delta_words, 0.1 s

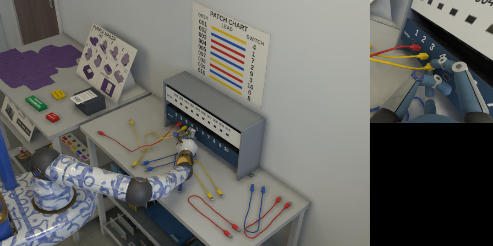R 20 1206 1563, 9 0 100, 100 -1 -9, 17, tips 0 28 101, 11 0 141, -11 0 142. Base. Camera 1291, 0 59 80, 100 0 0

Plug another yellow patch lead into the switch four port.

R right 2 away 2 tipaway 0 close 15t500500499i482498491m518498490 B500500500
